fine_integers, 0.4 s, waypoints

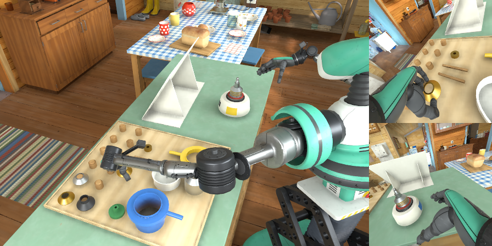R 612 -72 139, -28 71 -65, 92 39 4, 96, tips 15 -12 123, 21 106 124, 4 106 125, -13 107 122, -28 104 102. L 335 708 42, 2 -20 -98, -99 -17 1, 32, tips 16 -15 108, 16 -79 109, 6 -45 63, -10 -43 56, -22 -41 51. Base. Camera -422 748 858, 73 -27 -63, -35 -94 0
61180,-7198,13889,-12893,-19830,-6357,9600,1499,-1200,12308,2109,10567,12423,397,10620,12530,-1253,10670,12162,-2813,10437,10222,33488,70758,4158,22844,-19299,2231,3165,1561,-1513,10849,1561,-7892,10874,623,-4465,6275,-1037,-4304,5563,-2190,-4148,5073,0,0,0

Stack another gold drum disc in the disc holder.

61190,-7202,13876,-12893,-19826,-6354,9600,1493,-1193,12310,2113,10562,12425,393,10616,12531,-1256,10666,12164,-2815,10434,10224,39707,56604,7903,21857,-20094,2263,1630,1668,-2893,10509,1764,-6495,10473,623,-4467,6266,-1060,-4337,5542,-2148,-4145,5070,-1,5,3
